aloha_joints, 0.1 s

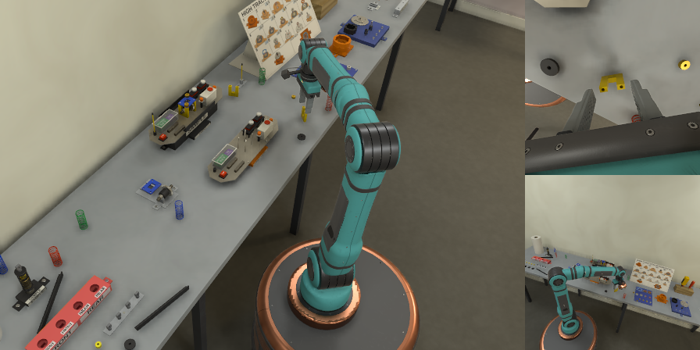R joints 69 -9 112 0 77 84, 238 -468 925, 0 0 -100, 45 -89 0, 51. Camera 201 1031 2125, 8 -68 -73, -98 -17 6
[1.210, -0.151, 1.958, 0.001, 1.337, 1.462, 0.47]

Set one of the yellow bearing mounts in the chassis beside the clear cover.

[1.213, -0.146, 1.987, 0.001, 1.303, 1.514, 0.47]
